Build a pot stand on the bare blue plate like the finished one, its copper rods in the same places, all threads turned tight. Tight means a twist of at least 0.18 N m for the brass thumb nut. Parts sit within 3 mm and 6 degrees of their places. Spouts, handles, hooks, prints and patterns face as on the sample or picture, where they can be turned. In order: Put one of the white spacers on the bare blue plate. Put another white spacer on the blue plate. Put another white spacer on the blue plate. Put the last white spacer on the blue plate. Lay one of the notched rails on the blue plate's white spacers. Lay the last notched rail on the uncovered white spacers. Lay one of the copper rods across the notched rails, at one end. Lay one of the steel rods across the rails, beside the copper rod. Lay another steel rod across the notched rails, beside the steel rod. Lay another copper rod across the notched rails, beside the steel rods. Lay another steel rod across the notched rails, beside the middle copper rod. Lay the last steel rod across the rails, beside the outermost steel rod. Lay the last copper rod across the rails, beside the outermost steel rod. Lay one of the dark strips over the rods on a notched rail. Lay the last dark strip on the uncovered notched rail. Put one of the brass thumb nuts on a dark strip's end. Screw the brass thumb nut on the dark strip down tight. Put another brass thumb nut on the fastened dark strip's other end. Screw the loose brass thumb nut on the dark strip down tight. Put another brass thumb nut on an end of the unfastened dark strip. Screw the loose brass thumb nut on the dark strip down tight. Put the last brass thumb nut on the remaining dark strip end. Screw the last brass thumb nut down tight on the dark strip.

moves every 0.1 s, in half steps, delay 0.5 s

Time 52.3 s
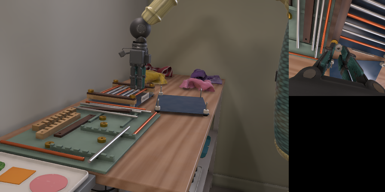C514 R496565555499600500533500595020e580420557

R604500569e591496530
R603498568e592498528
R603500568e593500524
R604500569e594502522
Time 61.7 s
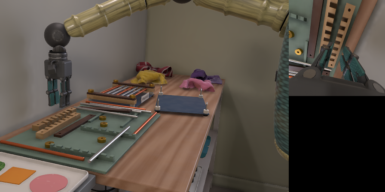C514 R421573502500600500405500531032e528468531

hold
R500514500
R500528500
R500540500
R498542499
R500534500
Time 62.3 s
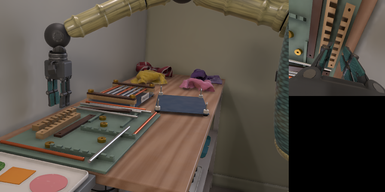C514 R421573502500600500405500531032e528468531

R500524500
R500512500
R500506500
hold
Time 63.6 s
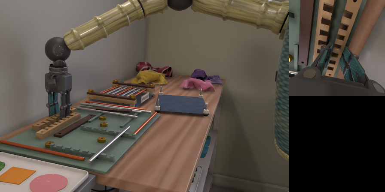C514 R421585502500600500405500531026e525474530

R508426501500498500500
R529426509500486500500
R561438519500470500500
R591460525498458499500e564442573
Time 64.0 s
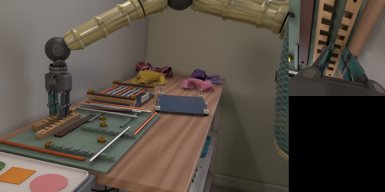C514 R421583502500600500405500531026e526472530

R610480532499452497500e573456585
R618496533499448497500
R620500534499444497500
R620500532499444497500
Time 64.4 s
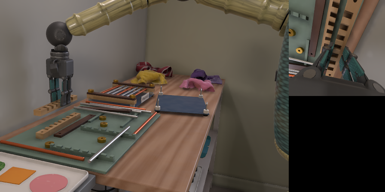C514 R425568503499600501403499524026e533459536

R622500535499444497500e585482576
R622502535501444498500e589490576
R620502534501444498500e590496572
R620500532499444497500
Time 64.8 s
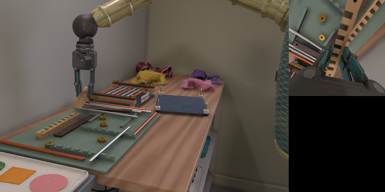C514 R449564511499600500401499487026e550450554

R620500532499444497500
R622502535501444498500
R622502535501446496500e604508558
R620502534500446496500
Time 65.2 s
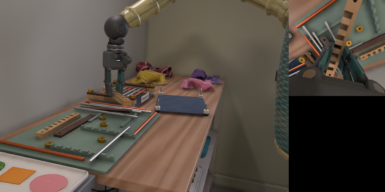C514 R475564518499600500415499447026e570446571

R616502533499446497500
R605506528501452498500
R584510521501462498500e582524533
R556514515501474498500e554522522
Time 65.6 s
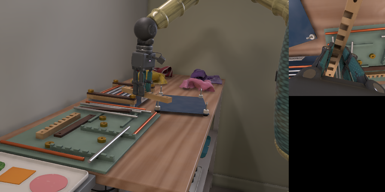C514 R502564526499600500445499416026e592446584

R531514509501484498500e524512509
R514512503
R504506501501498498500
R500502500
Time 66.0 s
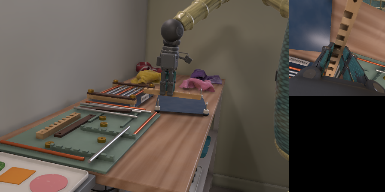C514 R525565533499600500480500402026e614450594

hold
hold
hold
R500500506496500500500
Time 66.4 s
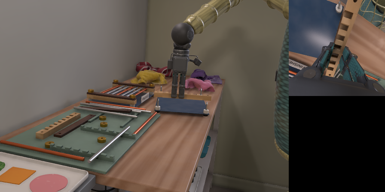C514 R531568535500600500490500401026e618451595

R503502514494500500500
R505504521491500501500
R504504525491500501500
R505502526491500501500
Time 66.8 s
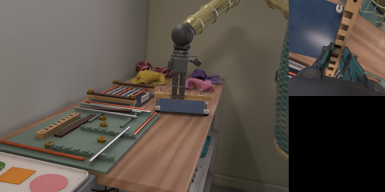C514 R532568535500600500490500400026e618451595

R504502523491500501500
R503506514
R501512503
R499512497500500500500
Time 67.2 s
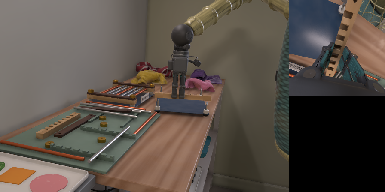C514 R532569540499600494490494401026e624455598

R499512497e499512504
R502512501
R503514503
R499510502
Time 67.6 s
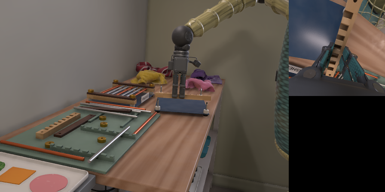C514 R533571543499599490490490401026e628458599

R497508501
R498506499509500499500
R499504497515500499500
R499502497513500499500
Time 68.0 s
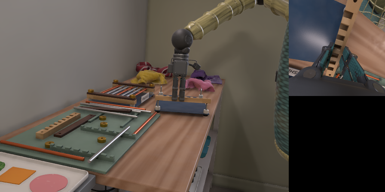C514 R533573543499599489490489401026e627461600

R499500497509500499500
R501500498505500498500
hold
R501500498502500501500
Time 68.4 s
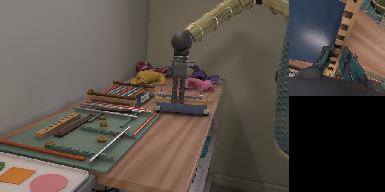C514 R533575543499600495490495401026e623458599

R501498498502500501500
hold
hold
R498510499
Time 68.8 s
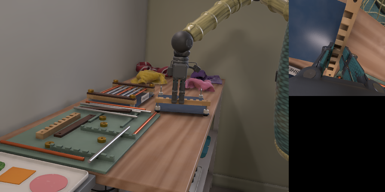C514 R533575542500600499490499401026e621456597

R501520498
R501520498
R499514497
R499508497e495508502
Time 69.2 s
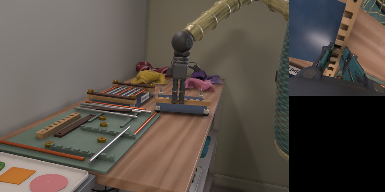C514 R533575542500600500490500400026e620456597

R500504500e500508504
R501502498
hold
hold
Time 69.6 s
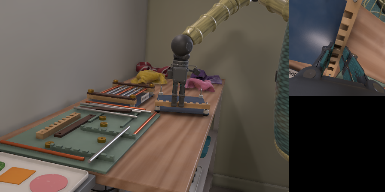C514 R533579542500600500490500401026e618457597

R500500500500500500510
hold
hold
hold
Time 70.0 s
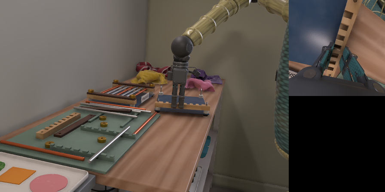C514 R533580542500600500490500401026e618458598

R499496497
R499478497
R499456497500502500500
R490440492500514500500e512476492
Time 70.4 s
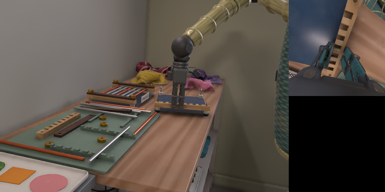C514 R533580542499600500490500401036e618458598

R476438485500530500500e497470486
R462458477501546498500e467470481
R452480474501558498500
R449494470500564500500
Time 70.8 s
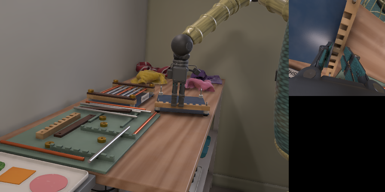C514 R532575542500600500489500401036e620456597

R450498468500568500500
R450498468500568500500e438482472
R447500470499566502500e441486474
R449500470499566502500e441484469
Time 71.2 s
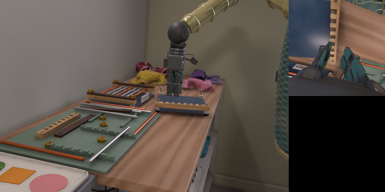C514 R525566538500600501458501409036e614449593

R449498470500568500500e441480465
R450498468500568500500e441484463
R448500468502566501500e444482462
R449500470501566503500
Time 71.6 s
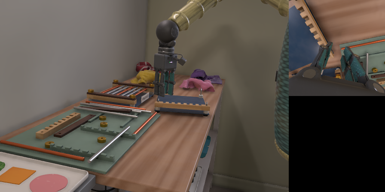C514 R514566531500600500419500442036e600445587

R449500470499568502500
R449498470500568500500
R449498470500566500500e447484453
R449498470499566502500e451488454
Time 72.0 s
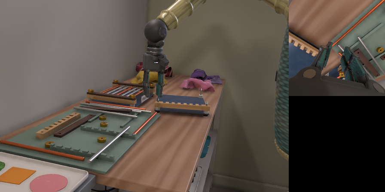C514 R503566524501600500401501490036e586441578

R449500470499568502500e452486452
R449500470500568500500e451486448
R450498468500566500500e453486444
R450498468502566501500e453486442
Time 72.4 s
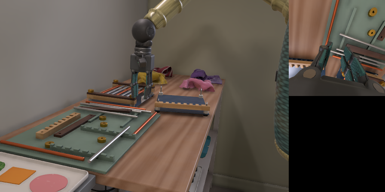C514 R491566517500600500408500540036e574436567

R449498470501566503500
R449500470499566502500
R447500470500568500500
R449498470500568500500e459494438
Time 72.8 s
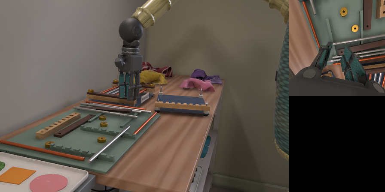C514 R480566510501600500440501580036e563433556

R450498468499566502500e462498441
R450498468499566502500e463498439
R449498470502566501500e462500435
R449500470502566501500
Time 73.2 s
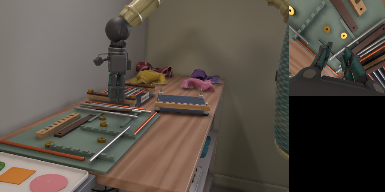C514 R469566504501600500488500599036e553431542

R450500468499566502500
R449498470499566502500
R449498470500566500500
R450500468500566500500e468514437
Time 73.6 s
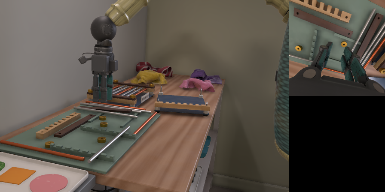C514 R458566497500600500538500592036e545431528

R450500468499566502500e471516440
R451500471499568502500e472516438
R449498470502568501500e473520436
R450502468502566501500e474528454
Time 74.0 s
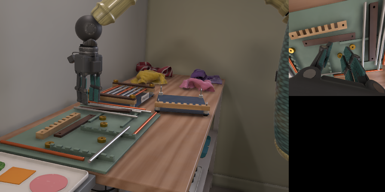C514 R447566490501600500579500562036e537432513

R452508469499562502500e475538482
R461520479499552502500e475544497
R471528485499538502500e478542502
R483528489499522502500e485534507
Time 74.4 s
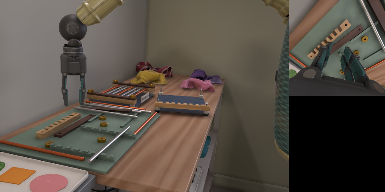C514 R435566484501600500599499514036e531437499

R493520495500510500500e491522512
R500512500e496512509
R500506500e501502503
hold
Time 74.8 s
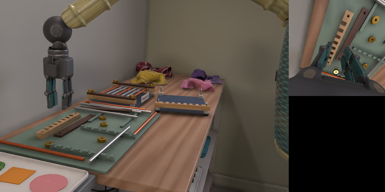C514 R427570478500600500597500475036e525446497

R501500498
hold
hold
hold
